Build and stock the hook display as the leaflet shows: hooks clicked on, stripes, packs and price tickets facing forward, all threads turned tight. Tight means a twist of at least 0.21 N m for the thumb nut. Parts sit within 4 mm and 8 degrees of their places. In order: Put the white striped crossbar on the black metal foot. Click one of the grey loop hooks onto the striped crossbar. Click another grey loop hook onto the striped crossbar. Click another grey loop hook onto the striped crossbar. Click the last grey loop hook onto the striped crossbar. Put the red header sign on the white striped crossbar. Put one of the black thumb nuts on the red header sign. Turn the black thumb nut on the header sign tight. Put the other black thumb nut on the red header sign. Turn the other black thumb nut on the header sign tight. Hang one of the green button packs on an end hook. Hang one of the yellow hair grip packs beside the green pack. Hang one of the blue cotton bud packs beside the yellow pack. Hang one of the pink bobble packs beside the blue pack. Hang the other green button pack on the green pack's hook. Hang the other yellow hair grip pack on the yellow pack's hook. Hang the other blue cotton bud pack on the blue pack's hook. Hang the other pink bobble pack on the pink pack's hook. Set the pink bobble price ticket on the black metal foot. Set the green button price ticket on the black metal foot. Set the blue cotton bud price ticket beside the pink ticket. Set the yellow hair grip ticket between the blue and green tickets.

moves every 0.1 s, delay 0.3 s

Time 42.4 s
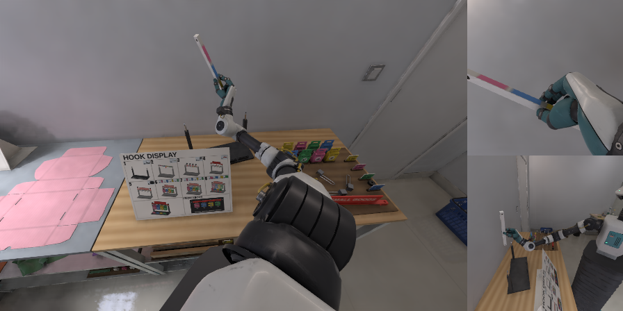C548 R483573429440461569578455543008t516538624i521562628m503560628r490540566l479539559e543606329 E444546

R499519498e501520502
R500517498e502519502
R500516498e502518502
R500509498e503515504
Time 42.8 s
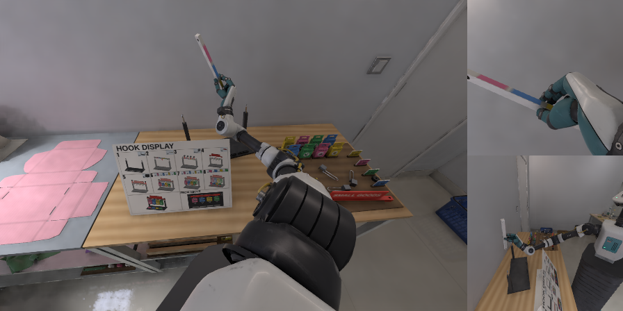C549 R484573427440460569578455543008t516538624i521562628m503560628r490540566l479539559e545606328 E444546

R500501498
hold
hold
hold
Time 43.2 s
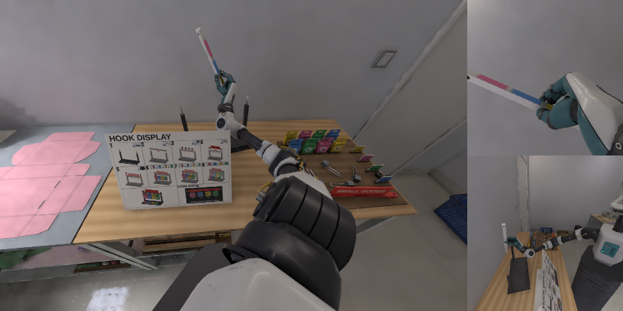C549 R486571426440461569578455543008t516538624i521562628m503560628r490540566l479539559e548604327 E444546

hold
R499500497502501496500
R497500496505503491500
R496500495508504485500
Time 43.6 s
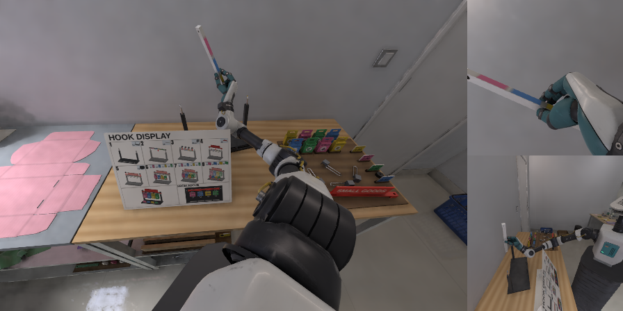C549 R486570426440460569579455543008t516538624i521562628m503560628r490540566l479539559e548604327 E444546

R495500494510504482500
R493501493511505479500
R493501493512505478500
R493503493514505477500
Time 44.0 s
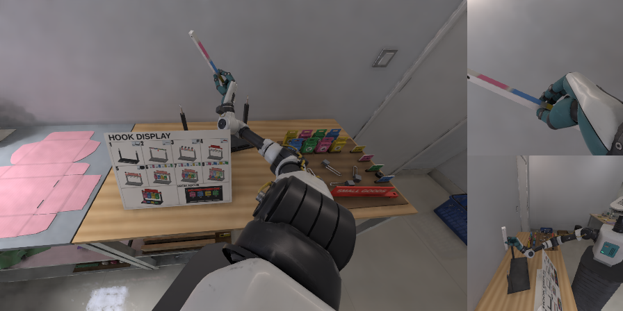C549 R485571425436465569570437534008t516538624i521562628m503560628r490540566l479539559e550603328 E444546

R494506494514506477500
R496511493514506478500
R500516493514507478500
R503521493514507480500
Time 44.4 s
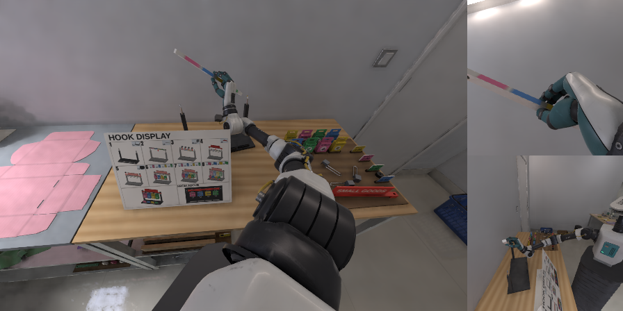C549 R481574422432474569547413514008t516538624i521562628m503560628r490540566l479539559e552599329 E444546

R504524493513506481500
R504524494511506484500
R505521495509505487500
R503519496506503491500
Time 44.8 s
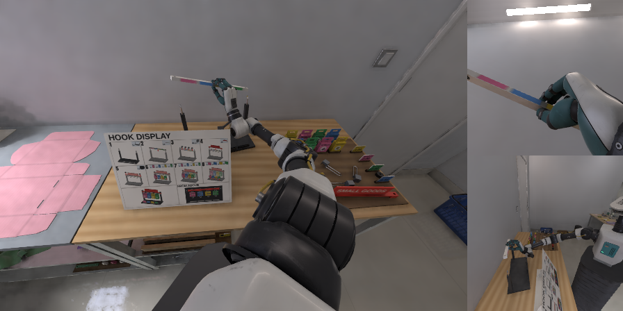C549 R482584420432481571519402492008t516538624i521562628m503560628r490540566l479539559e555597329 E444546

R501516497503501495500
R500508498
R500501499
hold
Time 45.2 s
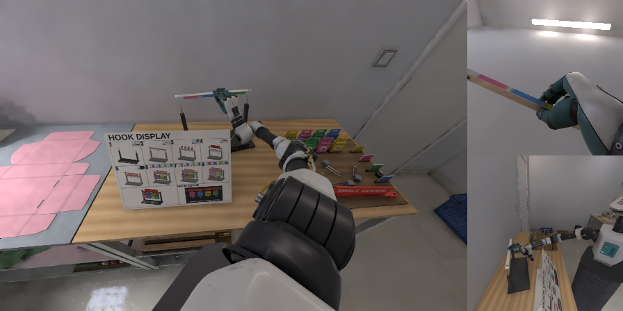C549 R483593419433484573505402482008t516538624i521562628m503560628r490540566l479539559e554599328 E444546

R500498498
hold
hold
R500497498
R501497497
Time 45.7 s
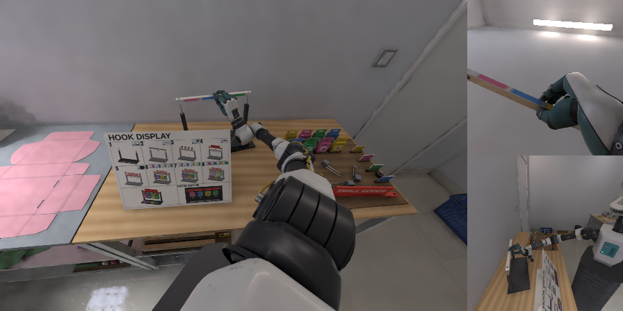C549 R484594419433484573505402482008t516538624i521562628m503560628r490540566l479539559e554599328 E444546

hold
hold
R500497498
hold
Rt500496500i500499500m500499500
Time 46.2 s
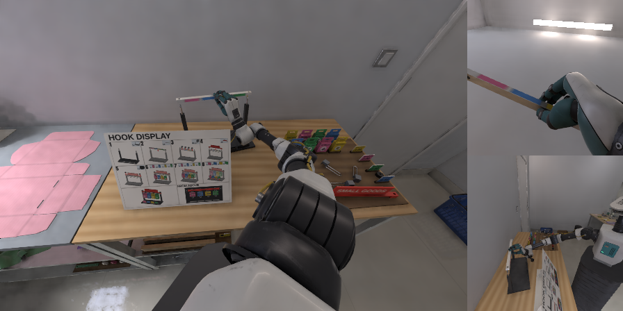C549 R484594419433484573505402482008t516538624i521562628m503560628r490540566l479539559e554599328 E444546

Rt500493500i500499500m500499500
Rt499492499i500499500m500499500
Ri500501500
Rt500501499i500501500m500501500
Rt501508500
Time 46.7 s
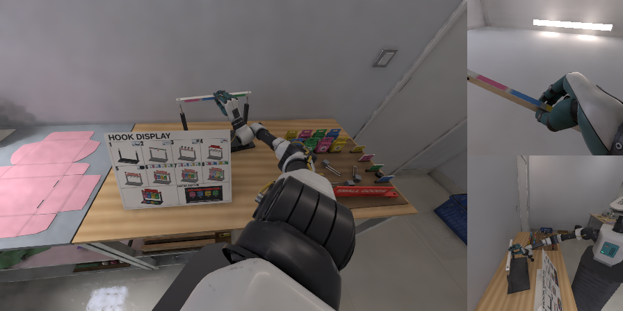C549 R484593419433484573505402482014t516531624i521561628m503559628r490540566l479539559e554599328 E444546

hold
hold
Rt501503499
hold
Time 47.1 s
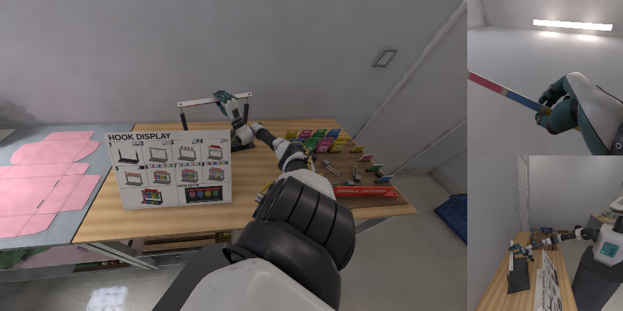C549 R484593419433484573505402482012t516533624i521562628m503560628r490540566l479539559e554599328 E444546

hold
Ri500508500m501508499
hold
Ri500508500m501507499
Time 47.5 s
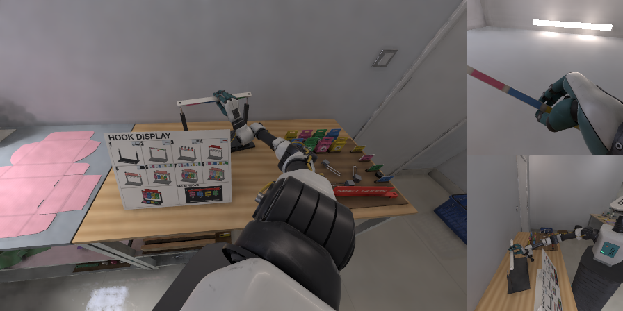C549 R484593419433484573505402482011t517535624i521562628m503560628r490540566l479539559e554599328 E444546

Ri500506499m501502498
hold
Ri500501499
hold
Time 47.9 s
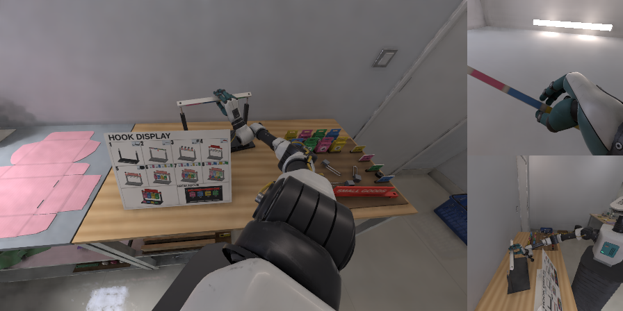C549 R484593419433484573505402482020t517535623i521571628m504568626r490540566l479539559e554599328 E444546

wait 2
Rt500501500i500498499r500499506
Rt500501500r500500507
Rt500501500i500498499r500501508
Rt500501500r500501507
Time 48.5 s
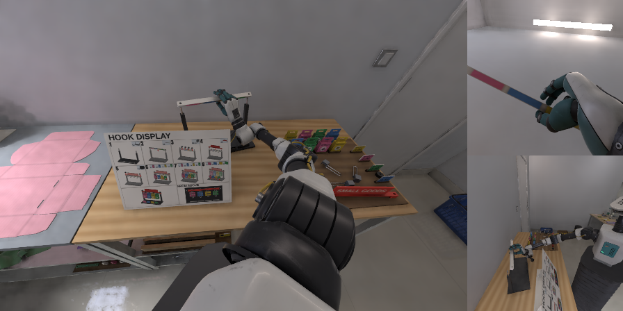C549 R484593419433484573505402482020t517534623i521572627m504567625r490540566l479539559e554599328 E444546

Rr500499505
Rr500497502
hold
Rr500499494
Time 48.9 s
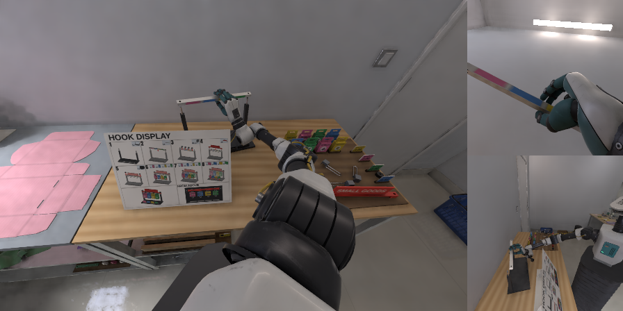C549 R484593419433484573505402482020t517533624i521570625m504567625r490540575l479539559e554599328 E444546

hold
hold
Rr500500499
hold
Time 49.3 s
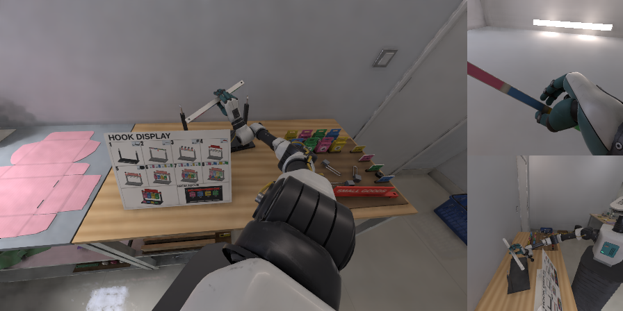C549 R484593419433484573505402482020t516533624i521570625m504567625r490537573l479539559e554599328 E444546

Rm499499501
hold
Rm499498501
hold
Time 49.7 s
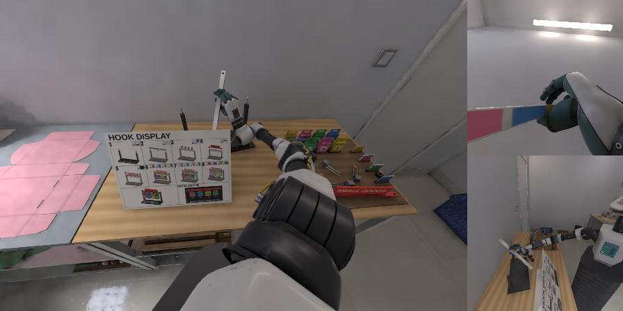C549 R484593419433484573505402482021t516533624i521570625m504568625r490538571l479539559e554599328 E444546

Rm500498499
Rm501498498
hold
Rm501499498
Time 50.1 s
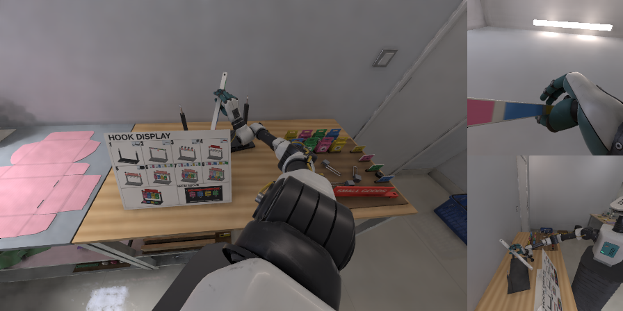C549 R484593419433484573505402482021t516533624i521570625m503567626r490538571l479539559e554599328 E444546

hold
hold
R501497499499499501500
R502496500498499501500
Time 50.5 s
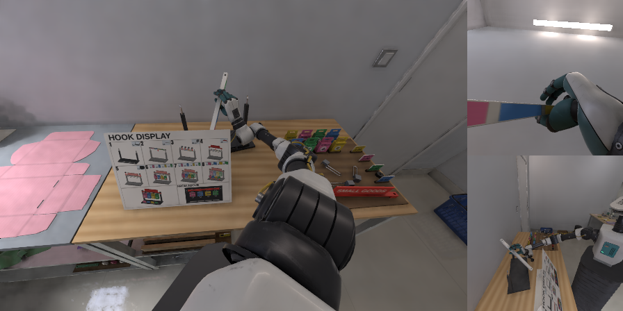C549 R484593419433484573505402482021t516533624i521570625m504567624r490538571l479539559e554599328 E444546

R503494500497498501500
R504493500495497502500
R506493501494496502500
R507491502493496503500
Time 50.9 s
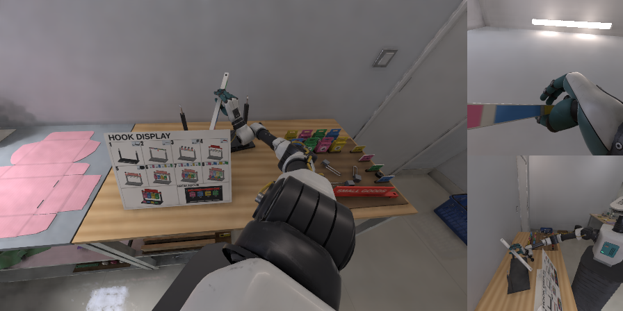C549 R484593419432484572506401484021t516533624i521570625m505567624r490538571l479539559e555598328 E444546

R508490502492495503500
R508490502492495503500
R508490502491495503500
R508490502491494504500
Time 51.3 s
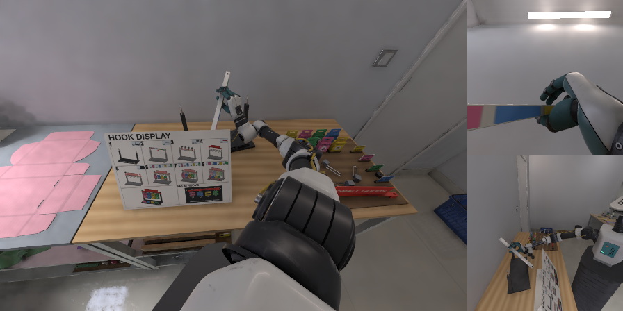C549 R487591420429488569510401494021t516533624i521570625m505567624r490538571l479539559e559594329 E444546

R507491501492495503500
R507492501493496503500
R506492501494496502500
R504493501495496502500
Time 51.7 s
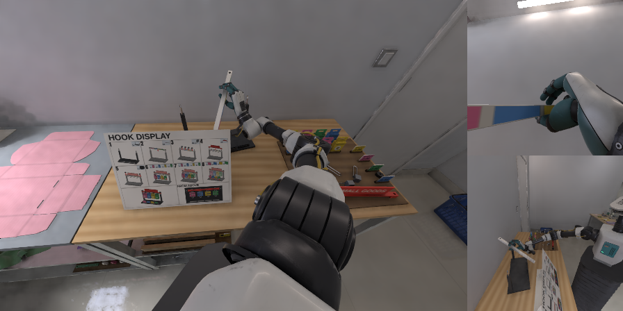C549 R490588422424493564515401508021t516533624i521570625m505567624r490538571l479539559e563588330 E444546

R503494500496497502500
R502495500497499501500
R501496499
R501497498499500500500
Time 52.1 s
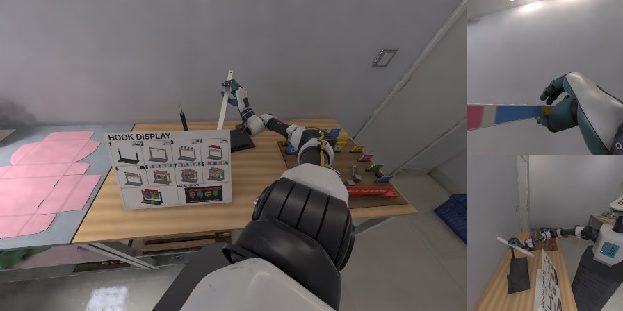C549 R492585423420496560518403517021t516533624i521570625m505567624r490538571l479539559e565584330 E444546

hold
hold
hold
hold
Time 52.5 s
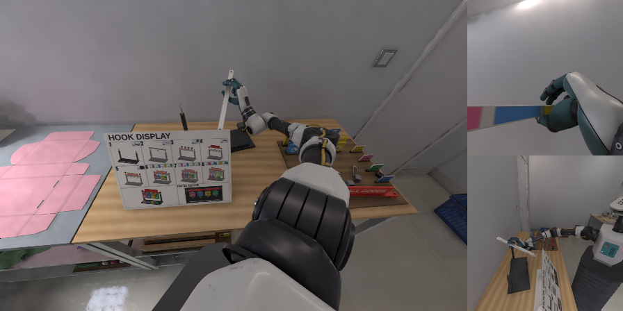C549 R493585423420497560518404519021t516533624i521570625m505567624r490538571l479539559e565582330 E444546

R500497499500499501500
R501497499500499503500
R503498499500499505500
R504498499500498507500
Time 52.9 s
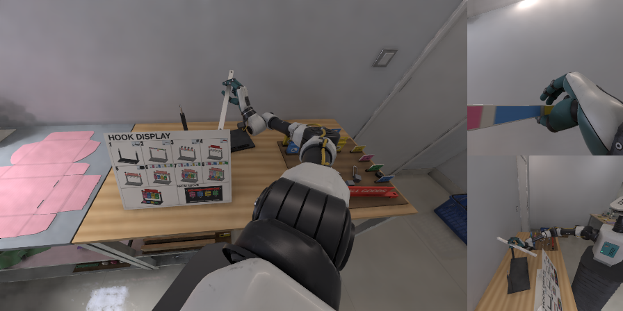C549 R493585423420497559518404519021t516533624i521570625m505567624r490538571l479539559e565583330 E444546

R505498500500497509500
R505498500499497509500
R505498500499498509500
R504497500500498508500
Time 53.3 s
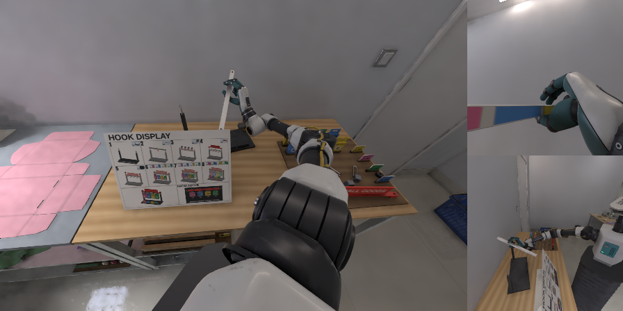C549 R494585423419490557526405520021t516533624i521570625m505567624r490538571l479539559e562588330 E444546

R502498499500498506500
R502497499500499504500
hold
hold
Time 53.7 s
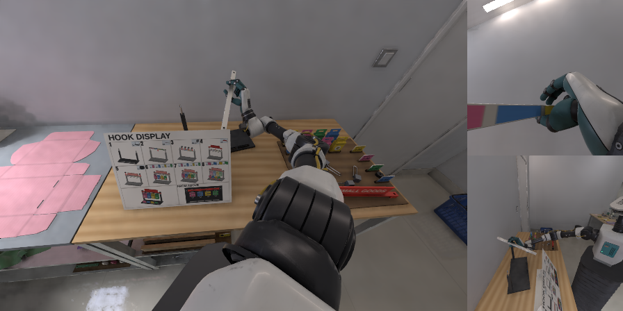C549 R496584424419480554537409521021t516533624i521570625m505567624r490538571l479539559e559592330 E444546

hold
R500496498
R500490498e498495500
R500482498e497488500
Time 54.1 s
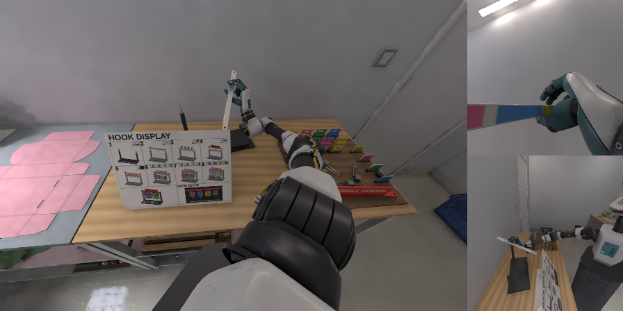C549 R497584424419478554539410522021t516533624i521570625m505567624r490538571l479539559e559592330 E444546

R500474498e497481499
R500472497500500500500e498478499
R500469498e499477500
R500474498e498480500
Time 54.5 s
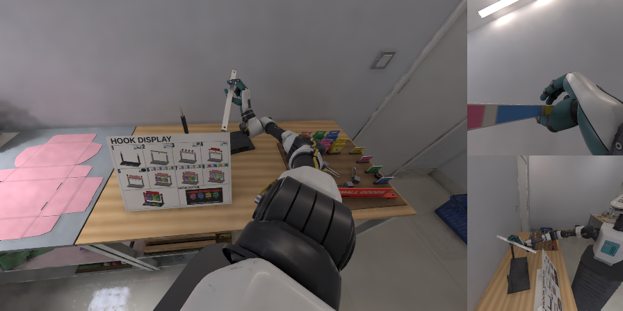C549 R495583425419478554539410522021t516533624i521570625m505567624r490538571l479539559e558592330 E444546

R500479498e497483499
R500479498e497482499
R499477498e497480500
R499477498e497480500
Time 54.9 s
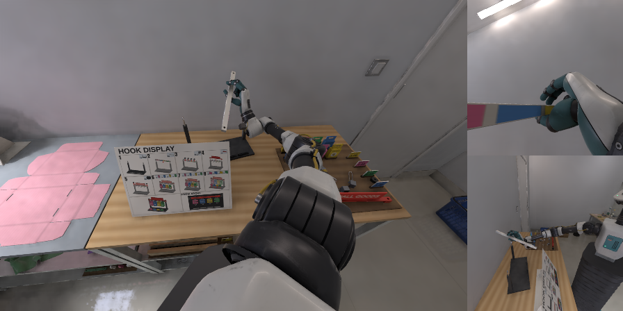C548 R494582426419477554539411521021t516533624i521570625m505567624r490538571l479539559e556593331 E444546

R499478498e496481500
R499479498e496481500
R499484498e494484500
R500491498
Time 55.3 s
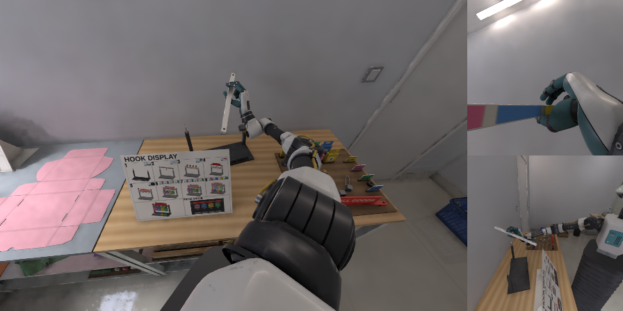C548 R492583427419477554539411521021t516533624i521570625m505567624r490538571l479539559e554594332 E444546

hold
hold
R499497499
hold
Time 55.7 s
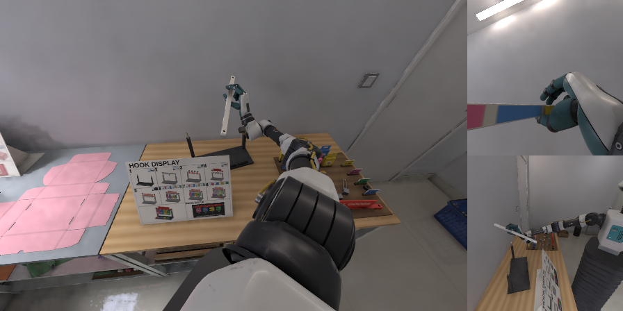C548 R492586427419478554539410521021t516533624i521570625m505567624r490538571l479539559e553595332 E444546

hold
hold
R500497498
R501498497
R501499497499500500500
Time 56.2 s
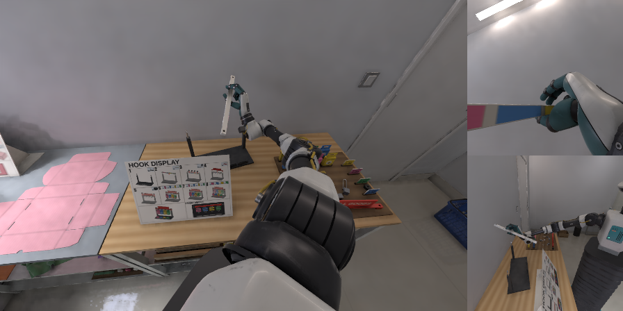C548 R492585427419477554539410521021t516533624i521570625m505567624r490538571l479539559e553595332 E444546

R502500496
R503501495499500499500
R504502493498501499500
R505503492
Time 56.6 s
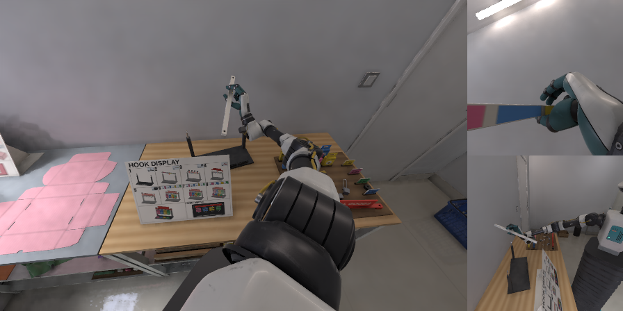C548 R493586427419478554539411522021t516533624i521570625m505567624r490538571l479539559e554595331 E444546

R506505491498500499500
R507505491497500499500
R509507490497501499500
R510509488497501499500
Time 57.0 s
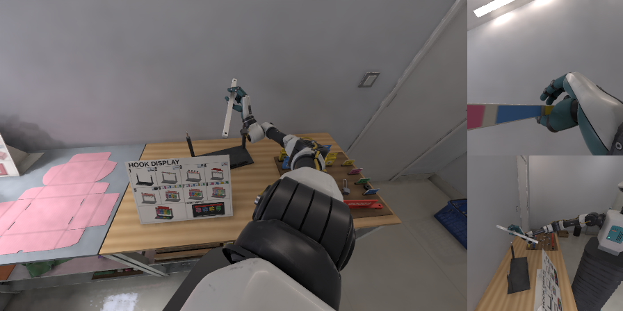C548 R495588424419480555538411524021t516533624i521570625m505567624r490538571l479539559e558593330 E444546

R511509487496501499500
R511510486496501499500
R512511485496500499500
R512512485496500498500
